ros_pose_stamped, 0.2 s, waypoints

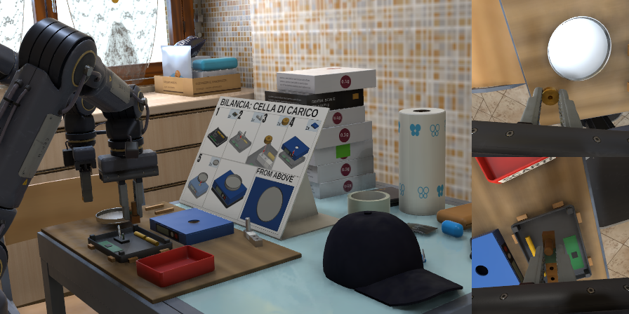R 431 -35 93, 0 0 -100, -97 24 0, 15. L 444 229 77, 0 0 -100, -30 -95 0, 22. Base. Camera -140 -1242 465, 56 81 -20, 82 -58 -5
right_pose: {position: {x: 0.4308, y: -0.0354, z: 0.0930}, orientation: {x: -0.616, y: 0.787, z: -0.001, w: 0.002}}
right_gripper: {position: 0.0148}
left_pose: {position: {x: 0.4443, y: 0.2287, z: 0.0769}, orientation: {x: -0.988, y: 0.154, z: -0.001, w: 0.000}}
left_gripper: {position: 0.0221}
base: {forward: 0.0000, left: 0.0000, turn_left: 0.000}

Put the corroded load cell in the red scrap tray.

right_pose: {position: {x: 0.4280, y: -0.0887, z: 0.0906}, orientation: {x: -0.493, y: 0.870, z: -0.001, w: 0.001}}
right_gripper: {position: 0.0005}
left_pose: {position: {x: 0.4444, y: 0.2287, z: 0.0771}, orientation: {x: -0.988, y: 0.154, z: -0.002, w: 0.001}}
left_gripper: {position: 0.0001}
base: {forward: 0.0001, left: 0.0000, turn_left: 0.000}
